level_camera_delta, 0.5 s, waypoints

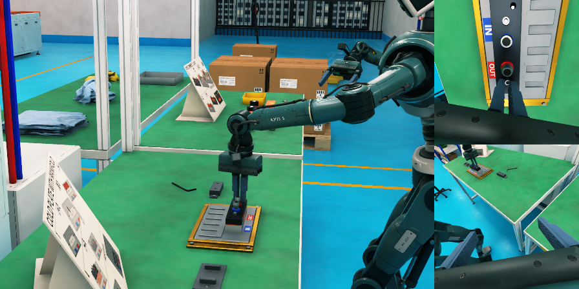R 459 356 2249, -57 57 -60, -73 0 69, 110. L 71 556 1523, 1 100 1, -92 0 39, 8. Base. Camera 626, 0 26 97, 100 -2 0

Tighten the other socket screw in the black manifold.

R500500500 L503499496500589500492 B500500500
